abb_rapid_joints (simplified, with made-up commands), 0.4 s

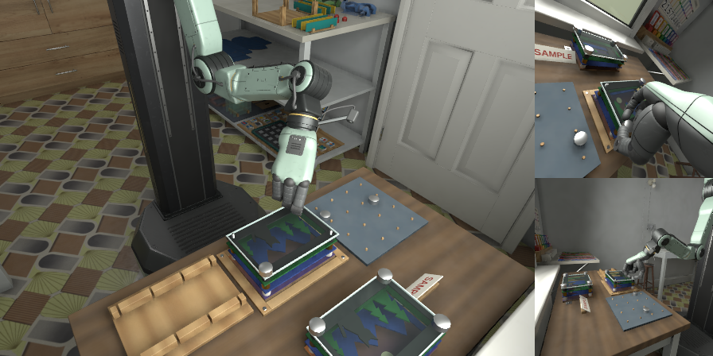R joints -10 13 97 -32 -90 56, 626 -8 788, 0 0 -100, 61 -79 1, 5, tips 22 38 128, 26 72 130, 8 54 84, -13 51 74. Torso joints 614. Base. Camera 1057 -389 1304, -65 45 -61, 57 82 1
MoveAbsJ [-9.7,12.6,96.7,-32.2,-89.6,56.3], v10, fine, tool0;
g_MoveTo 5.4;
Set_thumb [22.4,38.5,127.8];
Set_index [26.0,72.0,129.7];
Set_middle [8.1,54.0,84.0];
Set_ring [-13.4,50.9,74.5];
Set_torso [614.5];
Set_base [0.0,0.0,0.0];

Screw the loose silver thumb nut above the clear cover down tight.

MoveAbsJ [-9.4,12.5,96.8,-32.3,-89.8,56.3], v20, fine, tool0;
g_MoveTo 13.7;
Set_thumb [21.3,33.8,127.9];
Set_index [25.1,79.7,129.7];
Set_middle [8.2,54.1,83.3];
Set_ring [-13.4,50.9,73.7];
Set_base [-0.2,0.0,-0.1];
